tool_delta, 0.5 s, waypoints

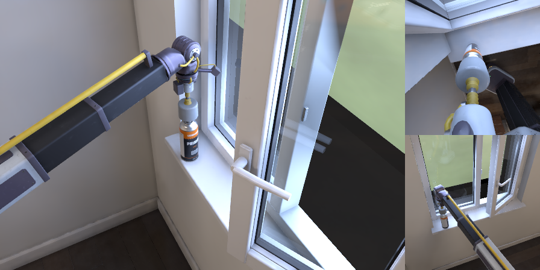R -49 768 984, 0 100 0, 48 0 -88, 0. Camera 1010, 0 68 73, 100 0 0

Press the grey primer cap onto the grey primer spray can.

R500500535500500500500
